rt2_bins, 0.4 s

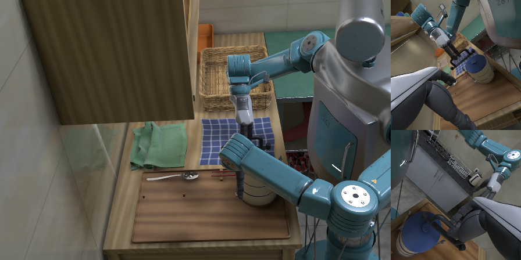R 357 -129 261, 0 -1 -100, 35 94 -1, 6, tips 15 35 125, 22 56 126, 3 57 126. L 460 37 274, 0 0 -100, 17 98 0, 96, tips 15 12 123, 21 -104 125, 4 -106 125. Base. Camera 805 916 1221, -21 -75 -63, -94 32 -7

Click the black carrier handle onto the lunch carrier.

0 107 136 124 128 128 128 255 128 128 128 128 128 128 128 128 128 128 128 128 128 128 128 0 128 128 128 128 128 128 128 128 128 128 128 128
